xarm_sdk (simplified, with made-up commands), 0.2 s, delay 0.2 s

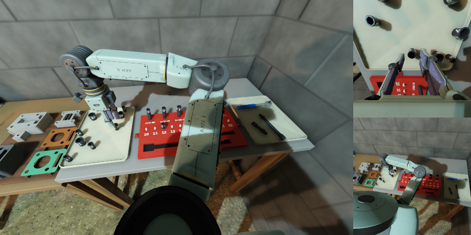R 632 199 64, 0 0 -100, 100 -2 0, 37. Base. Camera 235 -13 461, 68 -11 -73, -16 -99 0
arm.set_servo_cartesian([631.8, 198.8, 64.3, 179.9, 0.0, 88.6])
arm.set_gripper_position(263)
base.move(0.0, 0.0, 0.0)

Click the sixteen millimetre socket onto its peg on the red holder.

arm.set_servo_cartesian([631.7, 199.0, 39.8, 179.9, -0.1, 88.6])
base.move(-0.2, 0.2, 0.0)
